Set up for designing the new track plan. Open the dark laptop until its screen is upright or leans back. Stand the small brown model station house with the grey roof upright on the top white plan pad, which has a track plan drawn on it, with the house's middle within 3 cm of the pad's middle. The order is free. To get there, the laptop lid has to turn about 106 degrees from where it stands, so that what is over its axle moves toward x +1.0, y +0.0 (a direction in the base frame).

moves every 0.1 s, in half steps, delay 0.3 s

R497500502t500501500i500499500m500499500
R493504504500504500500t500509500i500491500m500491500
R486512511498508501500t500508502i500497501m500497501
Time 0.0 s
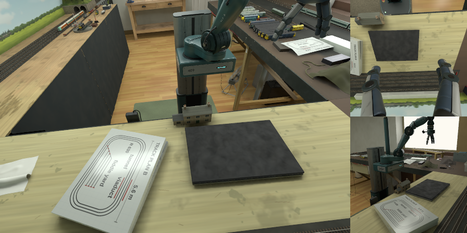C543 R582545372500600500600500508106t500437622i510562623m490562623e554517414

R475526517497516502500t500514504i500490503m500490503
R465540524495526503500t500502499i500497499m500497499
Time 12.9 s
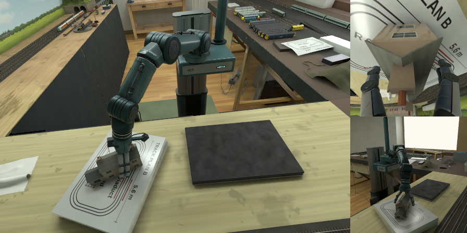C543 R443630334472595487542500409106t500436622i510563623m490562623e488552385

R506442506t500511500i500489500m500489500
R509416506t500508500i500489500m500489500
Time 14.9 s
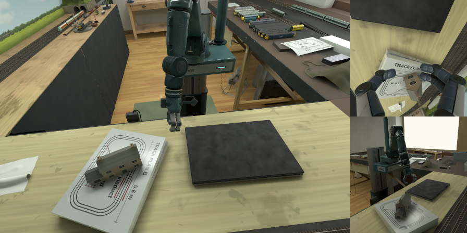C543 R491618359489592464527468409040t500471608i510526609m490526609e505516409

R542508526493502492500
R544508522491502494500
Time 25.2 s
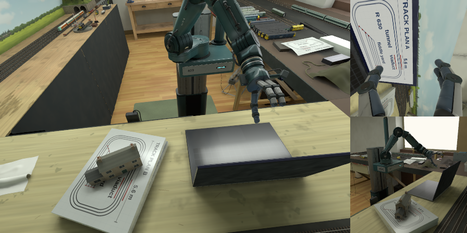C543 R555578333505543410503410457100t500442622i510556623m490557623e521519418

hold
hold
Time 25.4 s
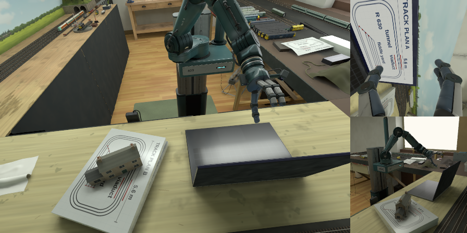C543 R555578333506543410503410457100t500442622i510556623m490557623e521519418

done
